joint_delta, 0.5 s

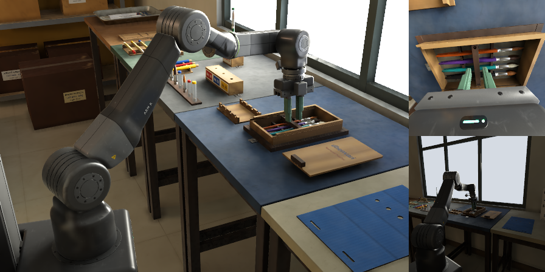R joints -29 56 41 -6 85 -71, 693 247 53, 2 -11 -99, 98 18 0, 26. Torso joints 281. Base. Camera 158 -925 617, 19 88 -44, 97 -22 -2

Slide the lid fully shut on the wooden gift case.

R556405606518478443500 B500500500
